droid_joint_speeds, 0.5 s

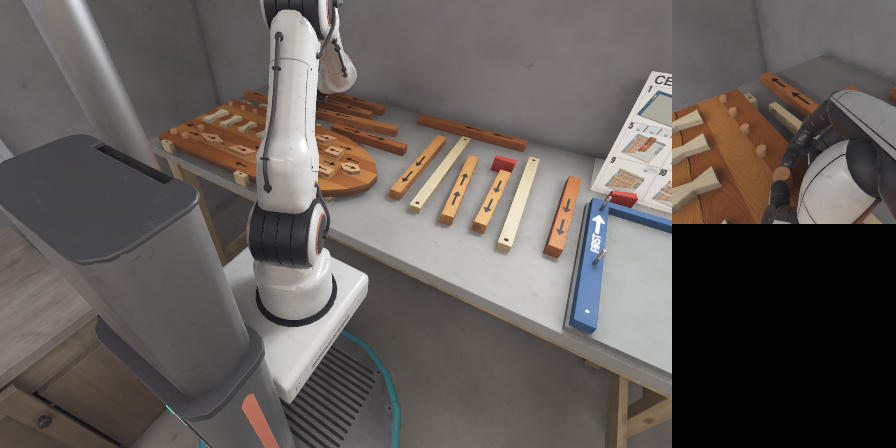R joints -24 24 103 58 51 -67, 536 437 909, -40 49 -77, 77 64 0, 7, tips 25 46 154, 26 83 157, 9 64 89, -14 61 79, -31 60 72. Torso joints 421. Base. Camera -234 -299 1409, 60 41 -69, 55 -83 -1

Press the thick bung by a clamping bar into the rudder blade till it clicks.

[0.00, 0.01, 0.01, 0.02, -0.01, -0.02, 1.00, 0.000, 0.000, 0.000, 0.000, 0.000, 0.000, 0.000, 0.000, 0.000, 0.000, 0.000, 0.000, 0.000, 0.000, 0.000, 0.000, 0.000, 0.000, 0.000]
